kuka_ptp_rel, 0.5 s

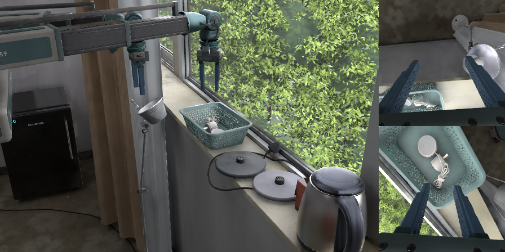R joints -11 185 185 0 -90 -42, 807 -21 175, 0 0 -100, -80 61 0, 40. L joints -10 46 84 0 -90 10, 573 81 176, 0 0 -100, 0 100 0, 80. Torso joints 825. Camera 240 -1341 677, 31 85 -41, 93 -36 -3

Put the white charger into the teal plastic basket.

END
